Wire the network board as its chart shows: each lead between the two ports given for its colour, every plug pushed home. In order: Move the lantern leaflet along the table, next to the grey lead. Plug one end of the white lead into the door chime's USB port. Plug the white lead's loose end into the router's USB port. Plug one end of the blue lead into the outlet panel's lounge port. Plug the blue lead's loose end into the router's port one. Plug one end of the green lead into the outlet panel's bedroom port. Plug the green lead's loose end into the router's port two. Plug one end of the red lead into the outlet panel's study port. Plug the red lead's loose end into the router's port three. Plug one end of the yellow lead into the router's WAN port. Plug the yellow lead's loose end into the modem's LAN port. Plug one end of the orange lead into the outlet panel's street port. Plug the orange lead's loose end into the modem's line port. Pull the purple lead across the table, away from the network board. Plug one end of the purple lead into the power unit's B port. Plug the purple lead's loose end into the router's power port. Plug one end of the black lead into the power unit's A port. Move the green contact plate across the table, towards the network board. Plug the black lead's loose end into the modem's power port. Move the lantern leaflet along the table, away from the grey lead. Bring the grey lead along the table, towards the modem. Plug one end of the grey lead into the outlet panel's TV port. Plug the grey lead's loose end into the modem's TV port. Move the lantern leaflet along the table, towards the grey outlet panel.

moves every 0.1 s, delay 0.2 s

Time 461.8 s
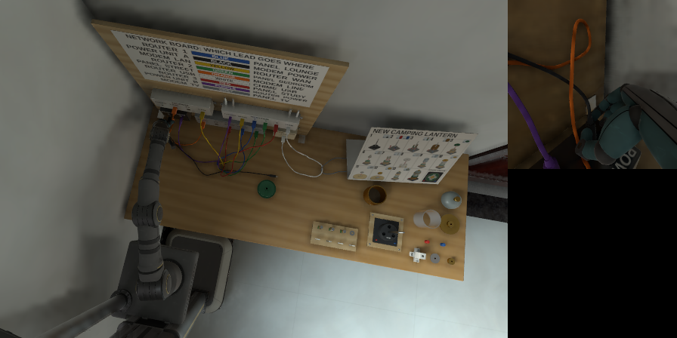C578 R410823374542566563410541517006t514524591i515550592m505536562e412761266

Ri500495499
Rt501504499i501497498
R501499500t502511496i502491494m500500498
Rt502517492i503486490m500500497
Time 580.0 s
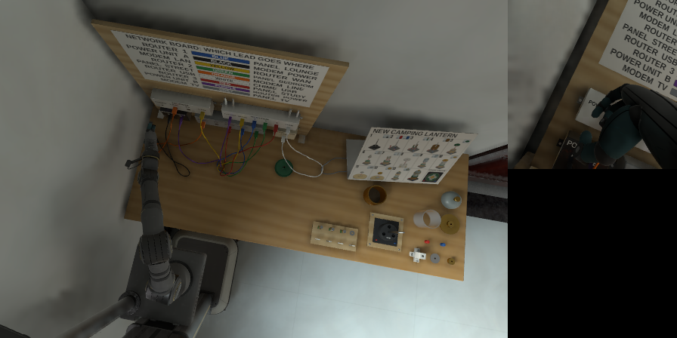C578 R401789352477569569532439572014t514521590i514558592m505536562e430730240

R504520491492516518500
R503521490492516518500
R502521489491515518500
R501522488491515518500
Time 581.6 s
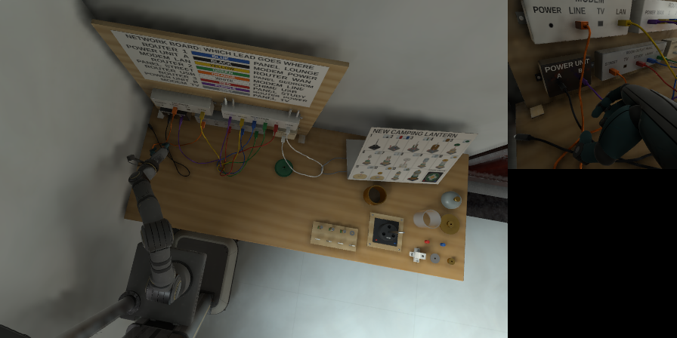C578 R402817343468571563589500546014t514521590i514558592m505536562e429737249

R490516519
R486524527
R485526529
R484526529
R484526528
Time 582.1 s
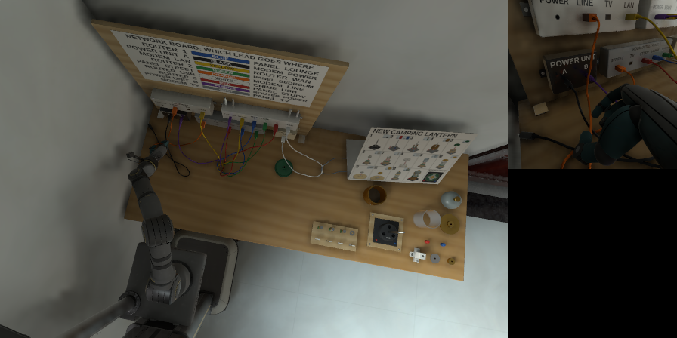C578 R399821347468571563589500545014t514521590i514558592m505536562e428742254

R487526523
R491525517
R495522509
R498517504
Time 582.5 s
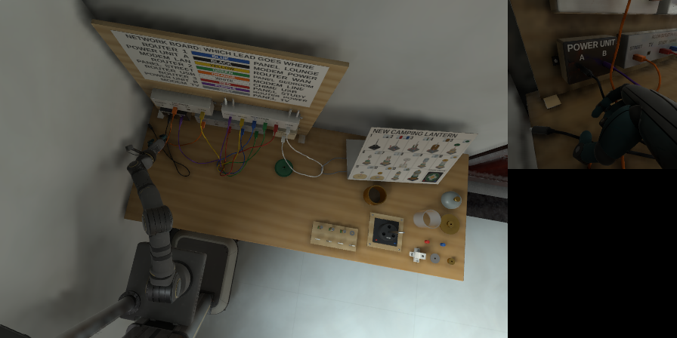C578 R394830357468571563589500545014t514521590i514558592m505536562e423754261

R500511501
hold
hold
hold
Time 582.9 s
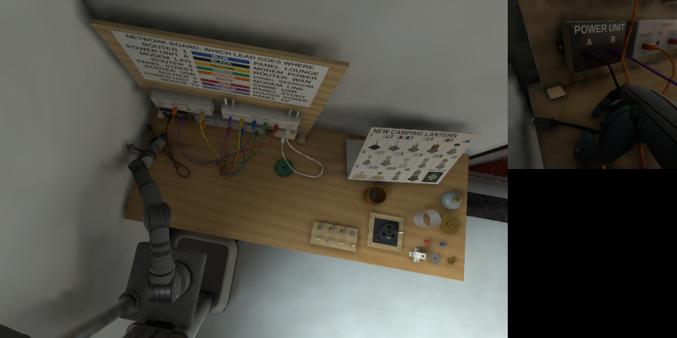C578 R393837359468571563589499546014t514521590i514558592m505536562e422760264

hold
Rt500502500i500497500
Rt500504500i500495500
Ri501495500
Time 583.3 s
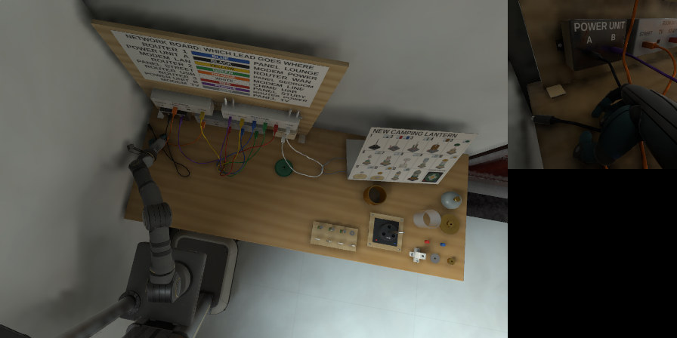C578 R393837359468571563589500546014t514521590i514558592m505536562e421760264

Rt501503500i501495500
Ri501495500
Rt500502500i500495500
Rt500502500i500495500
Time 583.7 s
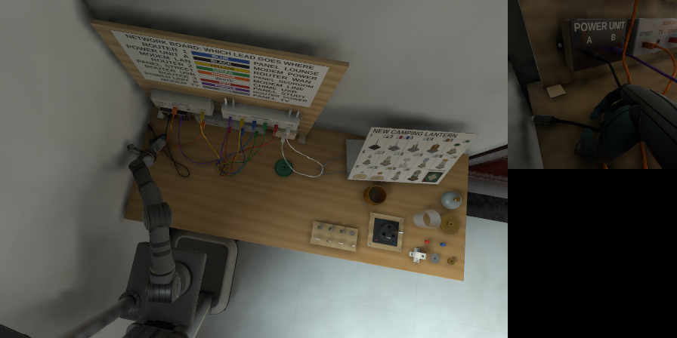C578 R393837359468571563589500546008t514524590i515553592m505536562e421760264

Rt500503500i501495500
Rt500503500i501495499
Rt500504500i501495499
Rt500504500i501495499
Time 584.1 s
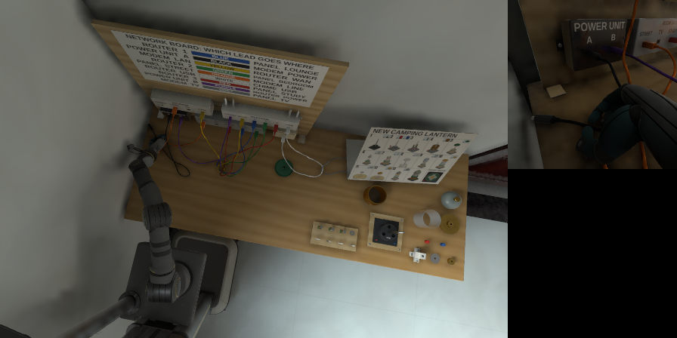C578 R393837359468571563589500546002t515527590i516547592m505536562e421760264

Rt500504500i500496499
Rt500505500i500496499
Rt500501499i500498499
Rt501507496i502493495m500500499
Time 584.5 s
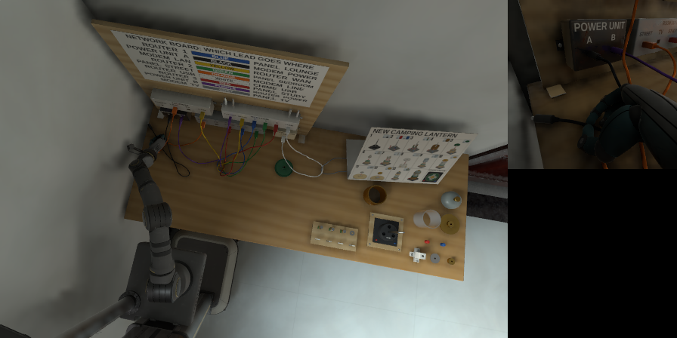C578 R393837359468571563589500546000t515530591i516543592m505536562e421760264

Rt502513492i503487490m500500497
Rt503517490i504485488
Rm500500497
Rm500500497
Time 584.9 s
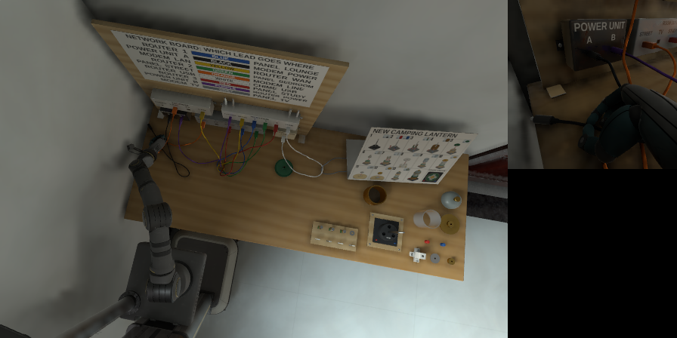C578 R393837359468571563589500546000t515530591i516542592m506537561e421760264

hold
Rm500500497
hold
R501497500m500500497
R501488499
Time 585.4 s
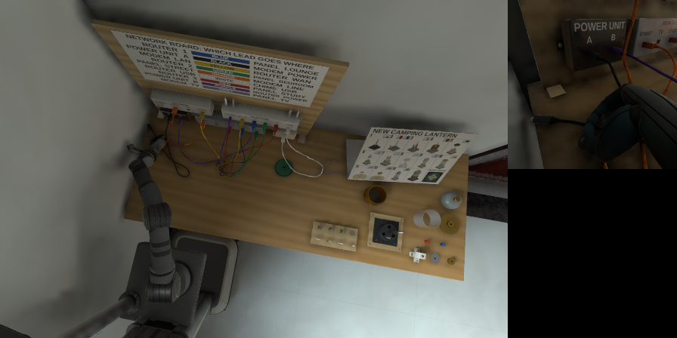C578 R393837359468571563589500546000t515531591i516542592m506537557e421760264

R501477498m500500498
R500462493m500501498
R499451487
R499447478
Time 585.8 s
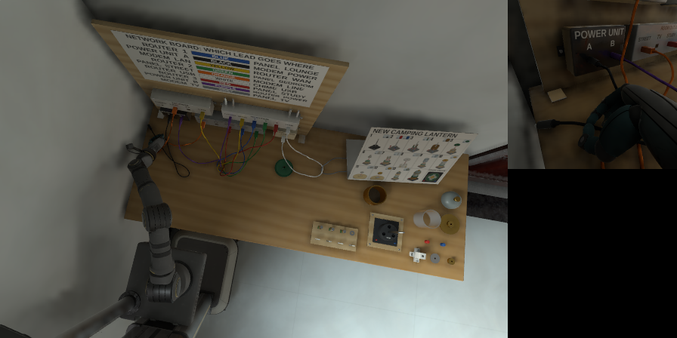C578 R393833359468571563589500546000t515531591i516542592m506537554e422758263

R501449470
R506458460
R511467452
R516477446e511459458
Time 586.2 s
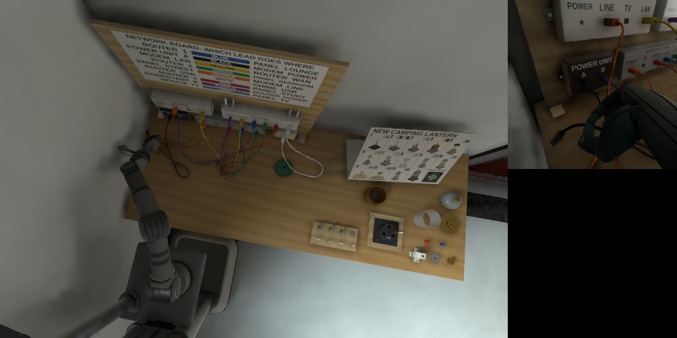C578 R392816352468570563589499546000t515531591i516542592m506538553e424745256

R518483444
R518488446
R516491452
R511494467
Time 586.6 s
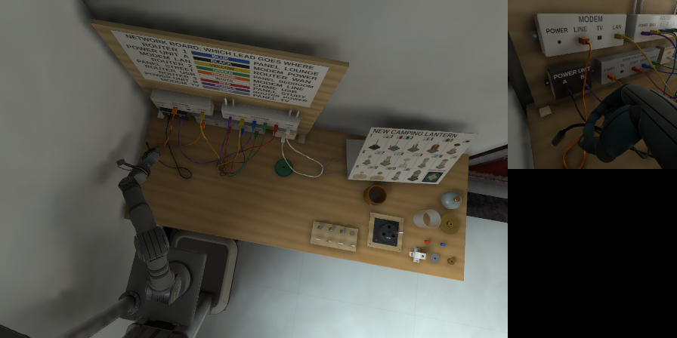C578 R397808334468570564589499546000t515531591i516542592m506538553e427731243

R507497483
hold
hold
hold
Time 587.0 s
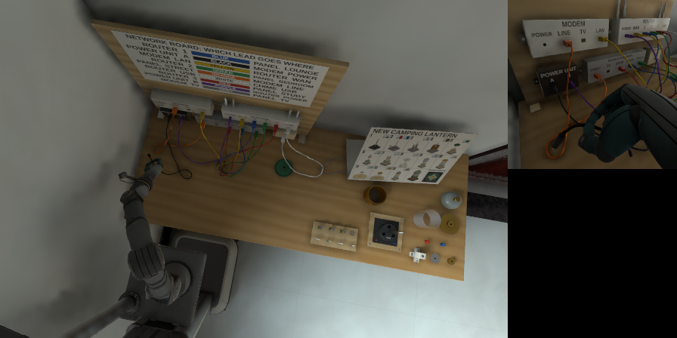C578 R400806323468570563589499546000t515531591i516542592m506538553e426724232

hold
hold
hold
hold
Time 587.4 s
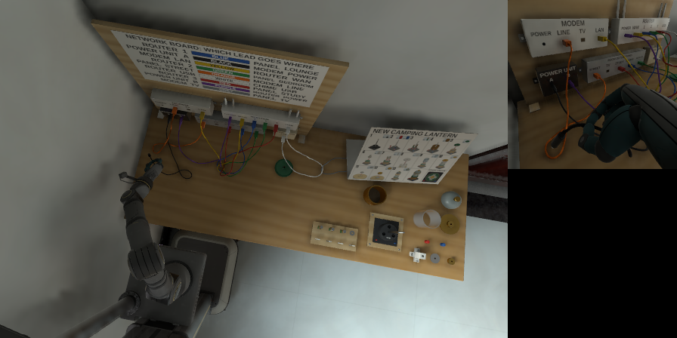C578 R400806324468571563589500546000t515531591i516542592m506538553e426724231

hold
R504509486498502499500
R507518472496505499500
R510527460494507498500
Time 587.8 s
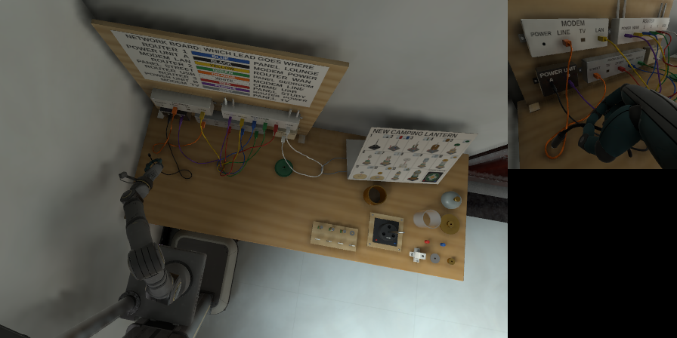C578 R400806324468571563589500546000t515531591i516542592m506538553e426724231

R511530457493508497500
R511534460491508496500
R510537464489508496500
R509541468488508496500
